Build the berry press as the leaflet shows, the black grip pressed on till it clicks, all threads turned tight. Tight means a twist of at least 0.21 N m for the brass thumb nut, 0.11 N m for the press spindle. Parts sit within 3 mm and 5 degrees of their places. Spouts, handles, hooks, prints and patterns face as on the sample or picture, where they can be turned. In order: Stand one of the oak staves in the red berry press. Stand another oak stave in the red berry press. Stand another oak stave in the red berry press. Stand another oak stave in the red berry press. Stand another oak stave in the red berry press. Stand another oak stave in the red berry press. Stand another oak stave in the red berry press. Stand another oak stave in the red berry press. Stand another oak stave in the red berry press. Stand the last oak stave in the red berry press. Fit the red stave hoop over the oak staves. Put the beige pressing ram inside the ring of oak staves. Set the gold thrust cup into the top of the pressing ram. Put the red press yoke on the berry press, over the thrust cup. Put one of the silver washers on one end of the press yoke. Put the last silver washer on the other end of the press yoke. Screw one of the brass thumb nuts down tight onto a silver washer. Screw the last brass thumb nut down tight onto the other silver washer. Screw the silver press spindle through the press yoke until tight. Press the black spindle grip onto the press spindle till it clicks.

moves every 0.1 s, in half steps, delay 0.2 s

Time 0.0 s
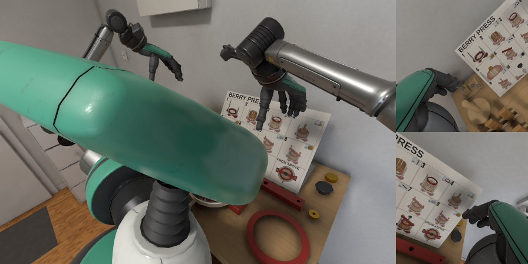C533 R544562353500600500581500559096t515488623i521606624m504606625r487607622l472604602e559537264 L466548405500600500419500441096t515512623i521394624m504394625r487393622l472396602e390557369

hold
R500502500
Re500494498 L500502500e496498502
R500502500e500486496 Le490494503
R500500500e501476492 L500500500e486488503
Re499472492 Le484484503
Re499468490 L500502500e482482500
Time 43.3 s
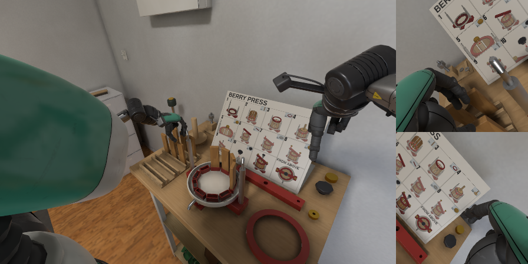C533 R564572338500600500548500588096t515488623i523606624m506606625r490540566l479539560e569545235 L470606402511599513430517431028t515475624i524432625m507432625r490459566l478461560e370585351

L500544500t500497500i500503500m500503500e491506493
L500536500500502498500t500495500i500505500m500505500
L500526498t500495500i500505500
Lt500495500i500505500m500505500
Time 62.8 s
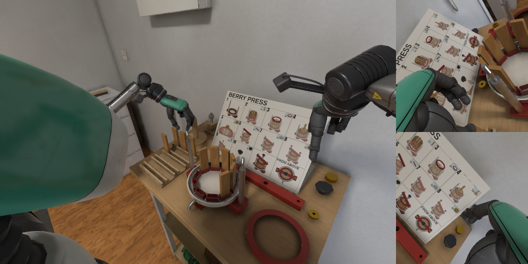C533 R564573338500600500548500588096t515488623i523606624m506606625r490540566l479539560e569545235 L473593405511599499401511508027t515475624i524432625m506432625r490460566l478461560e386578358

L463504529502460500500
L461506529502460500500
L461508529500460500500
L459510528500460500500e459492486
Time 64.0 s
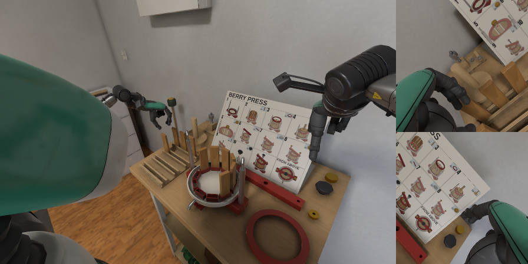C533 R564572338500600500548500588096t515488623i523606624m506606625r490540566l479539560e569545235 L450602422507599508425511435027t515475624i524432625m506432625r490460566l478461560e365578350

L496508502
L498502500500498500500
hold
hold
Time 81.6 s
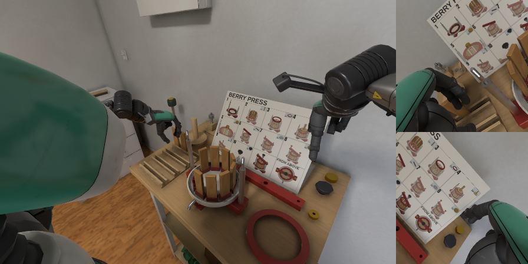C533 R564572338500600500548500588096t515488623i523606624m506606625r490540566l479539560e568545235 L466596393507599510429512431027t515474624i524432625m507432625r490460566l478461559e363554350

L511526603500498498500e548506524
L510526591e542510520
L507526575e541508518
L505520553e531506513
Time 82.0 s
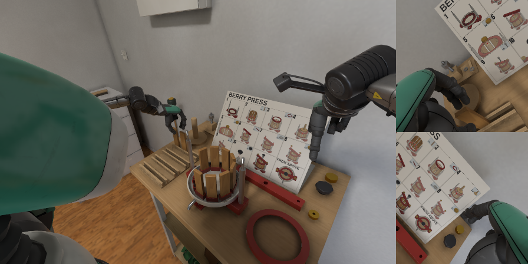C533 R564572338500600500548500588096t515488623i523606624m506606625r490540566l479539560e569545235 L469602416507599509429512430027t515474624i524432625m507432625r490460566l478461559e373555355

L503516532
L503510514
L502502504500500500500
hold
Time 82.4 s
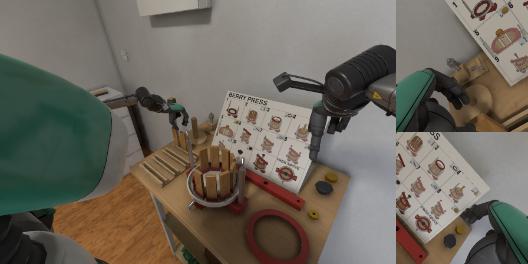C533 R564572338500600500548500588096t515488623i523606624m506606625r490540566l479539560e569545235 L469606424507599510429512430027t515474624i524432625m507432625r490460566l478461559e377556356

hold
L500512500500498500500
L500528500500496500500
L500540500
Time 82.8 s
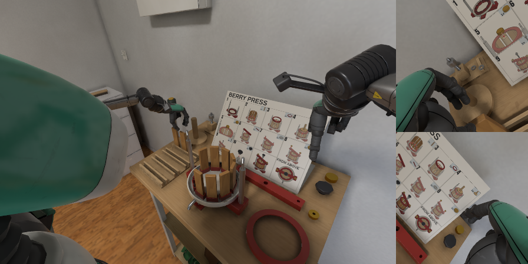C533 R564572338500600500548500588096t515488623i523606624m506606625r490540566l479539560e569545235 L469606424507599510429512430027t515474624i524432625m507432625r490460566l478461559e377556357

L500544500t500497500i500502500m500503500
L500536500t500495500i500505500m500505500
L500526500t500495500m500505500
L500510500t500495500i500505500m500505500
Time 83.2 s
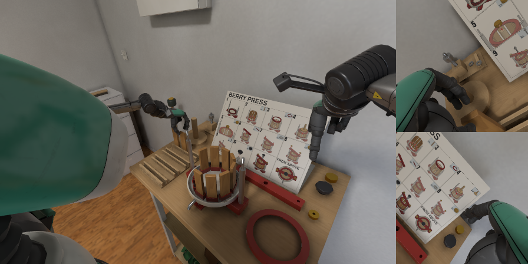C533 R564572338500600500548500588096t515488623i523606624m506606625r490540566l479539560e569545235 L469614424507599510430512429024t515473624i524433625m507433625r490460566l478461559e378559357

Lt500496500i500505500m500505500
Lt500496500i500505500m500505500
Lt500496500i500505500m500506500
Lt499500500i500505500m500506500
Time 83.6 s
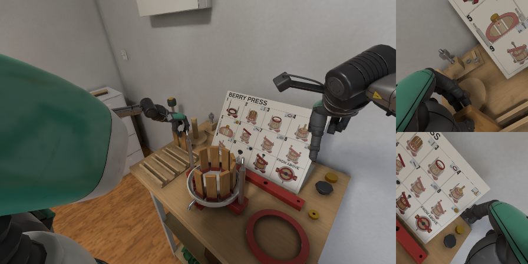C533 R564572338500600500548500588096t515488623i523606624m506606625r490540566l479539560e569545235 L469616424507599510430512429012t515467624i524440625m507440626r490460566l478461559e378559357

Lt500491497i499504498m499504498
L500498500t503472488i498512495m499511493r500499498l501500498
L500482500t506456476i496518491m498518488r500500497
L500464496t507454472i496522489m498522487r500500497l501500497
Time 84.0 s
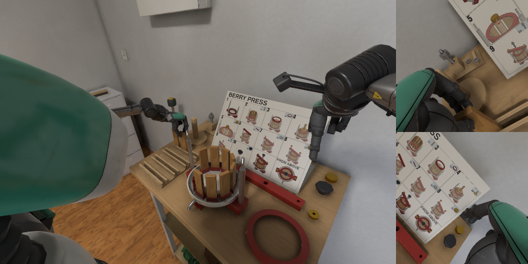C533 R564572338500600500548500588096t515488623i523606624m506606625r490540566l479539560e569545235 L469616424507599510430512429007t515465624i524443625m506443625r490460565l479461559e378559357

L497454484500508500500i496523488m497522486r500500497
L495456467500516500500i498524488r500500497l500500498
L493458449500526500500r500500497l500500498
L490460435500534500500r500500497l500500498e459488482
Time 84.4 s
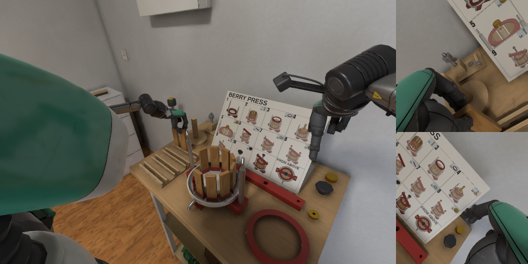C533 R565572338500600500548500588096t515488623i523606624m506606625r490540566l479539560e569545235 L469608421508599509427512433005t515463624i522443625m507443625r490460562l479461556e375558356

L490460431502538500500
L492462431500540500500r500499497l500499498
L492466433500540500500
L492468435500540500500
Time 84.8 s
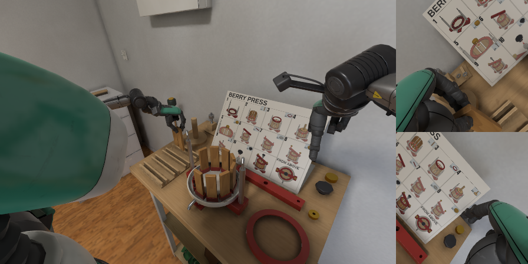C533 R564572338500600500548500588096t515488623i523606624m506606625r490540566l479539560e569545235 L467601408509599508413512453005t515463624i522443625m507443625r490460559l479460553e367556352

L492470437500540500500r499499499l500499499
L494472437498540500500
L496474437498540500500
L500478436498538500500r500499499l500499499
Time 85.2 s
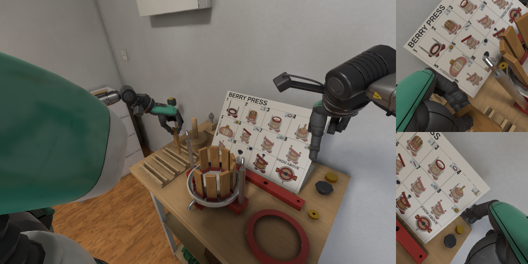C533 R564572338500600500548500588096t515488623i523606624m506606625r490540566l479539560e569545235 L466595395511599505403512478005t515463624i522443625m507443625r490459557l478459552e363557350

L508482436500538500500
L518484437500540500500e513492507
L535490445500540500500
L550496452498538500500
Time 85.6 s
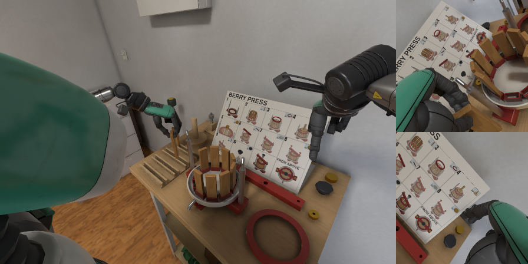C533 R564572338500600500548500588096t515488623i523606624m506606625r490540566l479539560e569545235 L467591384512599503401512501005t515463624i522443625m507443625r490458556l478458551e362557350

L562508463498538500500
L567518472500538500500
L560532481500534500500
L545542488500528500500e555512519
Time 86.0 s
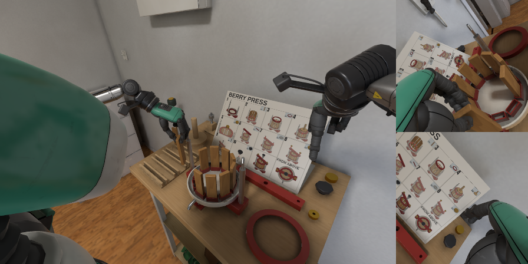C533 R564572338500600500548500588096t515488623i523606624m506606625r490540566l479539560e569545235 L479592374512599498406512532005t515463624i522443625m507443625r490458556l478458551e374557355

L524540496500518500500
L510528499500510498500
L502516500
L500506500500502500500
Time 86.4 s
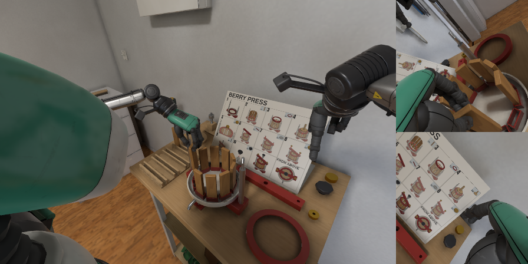C533 R565572338500600500548500588096t515488623i523606624m506606625r490540566l479539560e569545235 L485599373511599497411512545005t515463624i522443625m507443625r490458556l478458551e382560358

hold
hold
hold
L498502500498498502500
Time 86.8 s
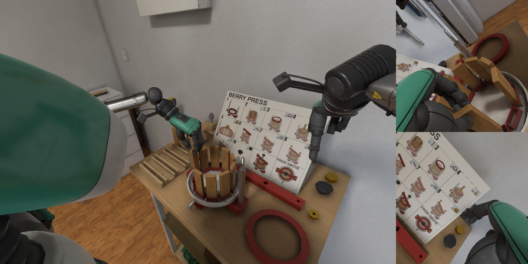C533 R565572338500600500548500588096t515488623i523606624m506606625r490540566l479539560e569545235 L485600373512599496412512546005t515463624i522443625m507443625r490458556l478458551e382560358

L500508500496498504500
L500512500496498504500
L500512500
L500510500
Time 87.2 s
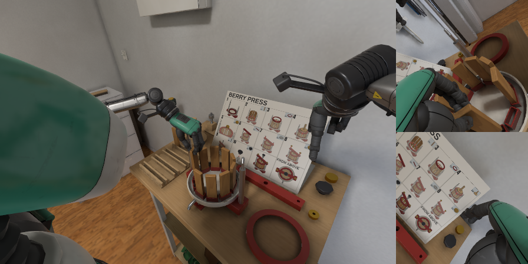C533 R564572338500600500548500588096t515488623i523606624m506606625r490540566l479539560e569545235 L485602372510599494411511545005t515463624i522443625m507443625r490458556l478458551e383561358

L500510498
L500510498
L500512500
L500512500
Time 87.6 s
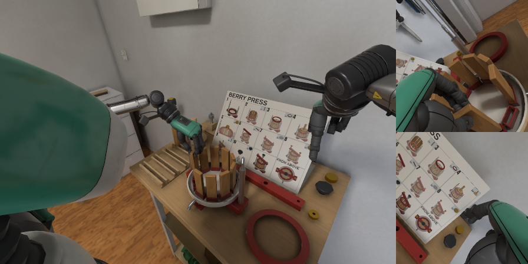C533 R564572338500600500548500588096t515488623i523606624m506606625r490540566l479539560e569545235 L485604372510599494411511545005t515463624i522443625m507443625r490458556l478458551e383562358

L500510500
L500510500t503471487i498514494m498514493
L500512500t500495498i500503499m500503499
L500510500t500501500i500499500m500499500
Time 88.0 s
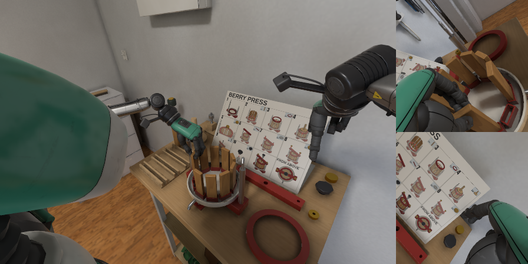C533 R564572338500600500548500588096t515488623i523606624m506606625r490540566l479539560e569545235 L485607373510599494411511545006t515464624i522443625m506443625r490458556l478458551e383563358

Lt500501500i500499500m501499500
Lt500501500i500498500m500498500
Lt500501500i500498500m500498500
Lt500507500i500493500m500493500r500501502l500501502
Lt500508500i500491500m500492500r500501504
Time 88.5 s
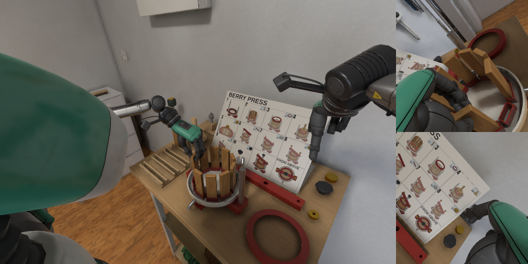C533 R564572338500600500548500588096t515488623i523606624m506606625r490540566l479539560e569545235 L485608373510599494411511545011t515467624i523440625m507441626r490458556l478458551e383563358

Lt500506500i501494500m499494500l501502505
Lr500501506l501501503
Ll501502505
L500484498r500501504
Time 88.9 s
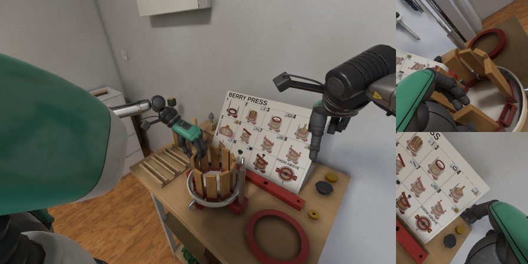C533 R564572338500600500548500588096t515488623i523606624m506606625r490540566l479539560e569545235 L485608373510599494411511545026t515474624i523432625m507433626r490459560l478460555e383563358

L500460498500498500500r500500502
L498428504500488500500r500500502l500500502e492468497
L493408509500474500500e481454492
L486402523500464500500e471452487
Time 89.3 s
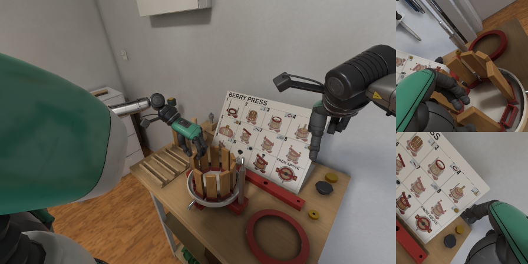C533 R565572338500600500548500588096t515488623i523606624m506606625r490540566l479539560e569545235 L485601373510599494410511542027t515474624i524432625m506433626r490460565l479461559e382560358

L477410536500462500500
L469436555500460500500
L466462569500460500500
L465488577500460502500
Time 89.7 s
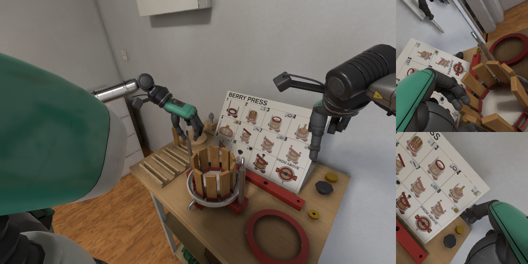C533 R564572338500600500548500588096t515488623i523606624m506606625r490540566l479539560e569545235 L481583380511599498402512517027t515474624i524432625m506433626r490460566l478461560e377552356

L465502579502460502500
L467516577502460500500
L469524576502460500500e486500495
L471530574500460500500e488500495
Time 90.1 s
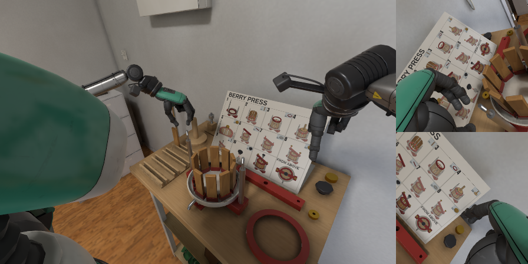C533 R564572338500600500548500588096t515488623i523606624m506606625r490540566l479539560e569545235 L475582394511599501401511492027t515474624i524432625m506433626r490460566l478461560e373552355

L471532574502460500500e494498497
L471538574502460500500
L471538576502460500500
L471544578500460500500
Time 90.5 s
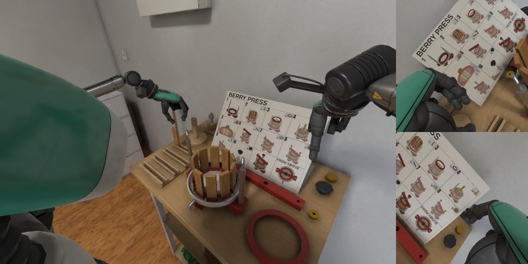C533 R565572338500600500548500588096t515488623i523606624m506606625r490540566l479539560e568545235 L468589412510599505408511462027t515474624i524432625m506433626r490460566l478461560e372552354

L471546580500460500500
L471546576502464500500
L472546566502468500500
L480542546502476502500
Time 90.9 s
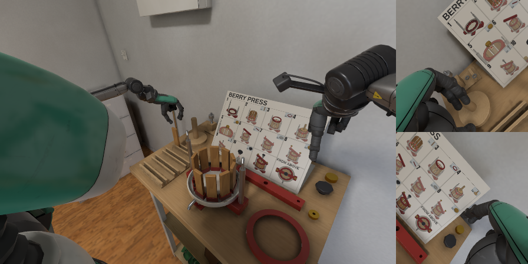C533 R564572338500600500548500588096t515488623i523606624m506606625r490540566l479539560e569545235 L462598428509599507422511438027t515474624i524432625m506433626r490460566l478461560e374554355

L488534527502486500500e510502505
L497520510502494500500
hold
L500498500
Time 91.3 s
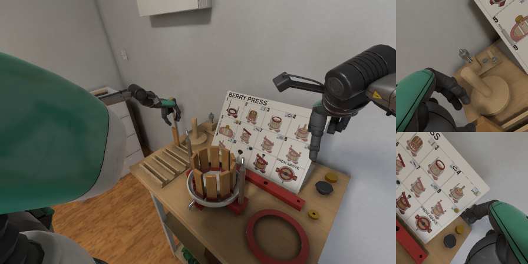C533 R564572338500600500548500588096t515488623i523606624m506606625r490540566l479539560e569545235 L459606434508599509430511430027t515474624i524432625m506433626r490460566l478461560e376555356

hold
hold
L500510500
L498522500
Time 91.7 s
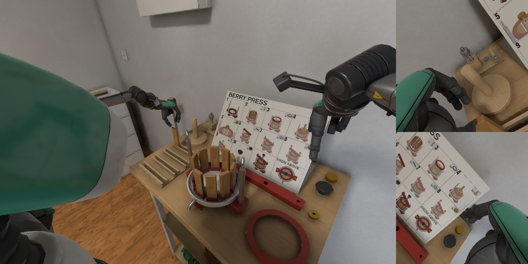C533 R564572338500600500548500588096t515488623i523606624m506606625r490540566l479539560e569545235 L459605435507599509430512430027t515474624i524432625m506433626r490460566l478461560e376555356

L496536500500500502500
L496542500t500499500i500501500m500502500
L498540500t500495500i500505500m500506500
L500528500
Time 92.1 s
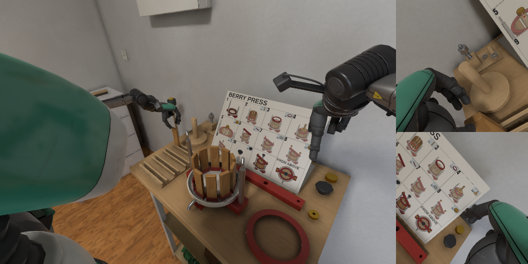C533 R564572338500600500548500588096t515488623i523606624m506606625r490540566l479539560e569545235 L459611435507599509430511430027t515474624i524432625m506433626r490460566l478461560e376558356

L500516500t500496500i500505500m500506500
Lt500496500i500505500m500506500
Li500505500m500506500
Lt500496500i500505500m500506500
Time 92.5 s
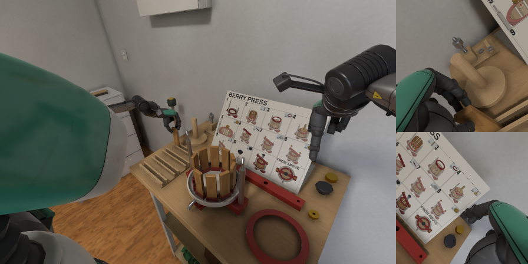C533 R564572338500600500548500588096t515488623i523606624m506606625r490540566l479539560e569545235 L458616435507599509430511430016t515469624i524438625m506440626r490460566l478461560e377559357

Lt500498500i500505500m500501499
Lt500501500i500506500
Lt500494498i499503499m500505498
L500486500t503474490i497511495m499514494r500500498l500500498
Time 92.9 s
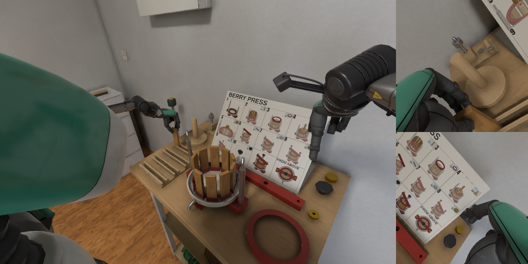C533 R564572338500600500548500588096t515488623i523606624m506606625r490540566l479539560e569545235 L458616435507599509430511430010t515469625i524444626m506443625r490460566l478461560e377559357

L500468498t506458479i496517491m498520489r500500497l501500497
L503458484502502500500t507453472i495522488m498523486r500500497
L505462464502506500500i495522488r500500497l501499497
L510468435500512500500m497524485r500500497e465484485
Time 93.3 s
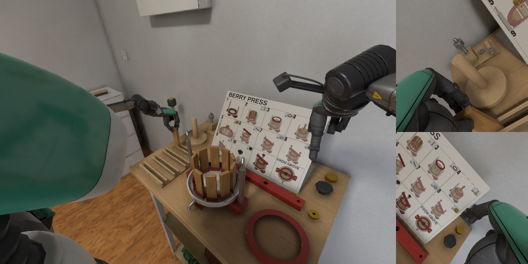C533 R564572338500600500548500588096t515488623i523606624m506606625r490540566l479539560e569545235 L459611434507599509429511430005t515466624i525445625m507445625r490460563l479461557e376558356

L512468413500516500500r500500497l500500498e454482478
L513470397500522500500i495523488r500500497l500500498e452486476
L512472391500524500500
L512472387500526500500i495523488r500499497l500499498
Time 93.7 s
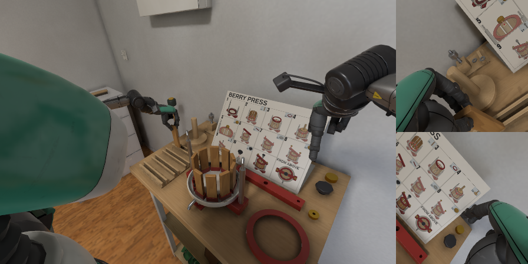C533 R564572338500600500548500588096t515488623i523606624m506606625r490540566l479539560e569545235 L461605418508599509422512438005t515465624i523445625m507445625r490460560l479460554e367555352

L510476386498528500500
L508478388498530500500
L504482388498530500500r500499499l500499499
L508484386498528500500
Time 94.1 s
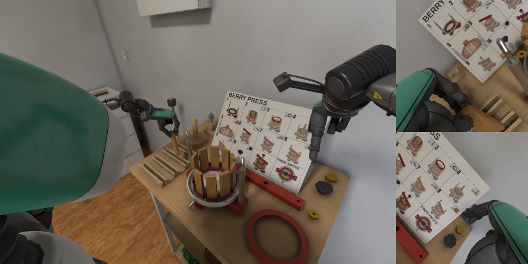C533 R564572338500600500548500588096t515488623i523606624m506606625r490540566l479539560e569545235 L463600395510599508412512454005t515465624i524445625m507445625r490459557l479459552e359555347

L518486387498528500500e489494491
L541490397500526500500m497525484r499499499l500499499e510484505
L564494411500526500500
L576498433498522500500
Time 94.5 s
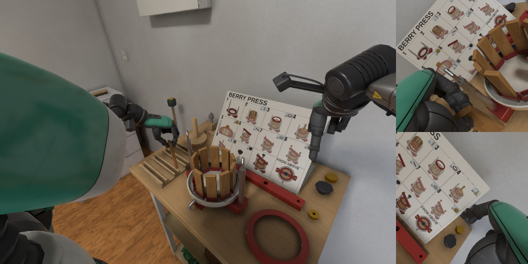C533 R564572338500600500548500588096t515488623i523606624m506606625r490540566l479539560e569545235 L466598375511599506406512469005t515465624i524445625m507445625r490458557l478459552e356554345

L577506453498518500500
L559512471498512500500
L535516485500508500500
L514514495
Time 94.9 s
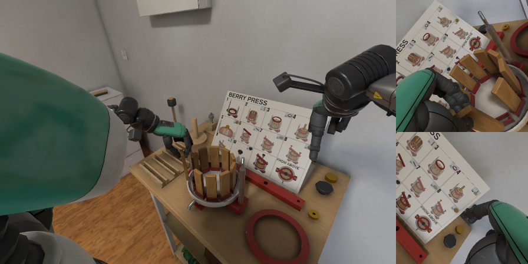C533 R565572338500600500548500588096t515488623i523606624m506606625r490540566l479539560e569545235 L482598362511599504402512483005t515465624i524445625m507445625r490458556l478458551e368552352

L502506498500502498500
hold
hold
hold
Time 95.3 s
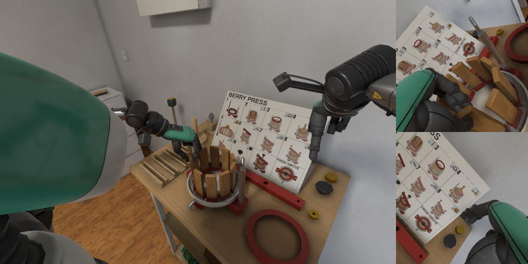C533 R564572338500600500548500588096t515488623i523606624m506606625r490540566l479539560e569545235 L483600361512599504402512485005t515465624i524445625m507445625r490458556l478458551e369552353

L502502498502500502500
L504506498504502504500
L504510498506502505500
L502512500
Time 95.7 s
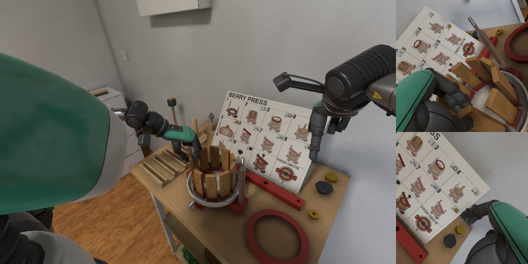C533 R564572338500600500548500588096t515488623i523606624m506606625r490540566l479539560e569545235 L484601361510599505402511486005t515465624i524445625m507445625r490458556l478458551e370552353

L500512500e502496500
L500510500
L500510500
L500510498
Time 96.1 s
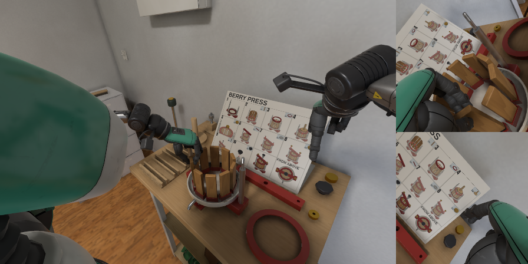C533 R564572338500600500548500588096t515488623i523606624m506606625r490540566l479539560e569545235 L484603361509599506401510486005t515465624i524445625m507445625r490458556l478458551e371551353

L500510498
L500510500
L500512500t505462481i496518491m498521487r500499500
L500512500t502485495i498507497m499509496
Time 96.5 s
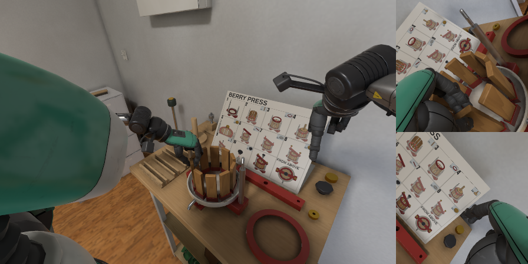C533 R564572338500600500548500588096t515488623i523606624m506606625r490540566l479539560e569545235 L484606361510599506401510487005t515465624i524445625m507445625r490458556l478458551e371552354

L500512500t500501500i501500500m501500500r500501500
Lt500501500i502499500m501499500r500501500
Lt500501500i501498500m500498500
Lt500501499m500498499
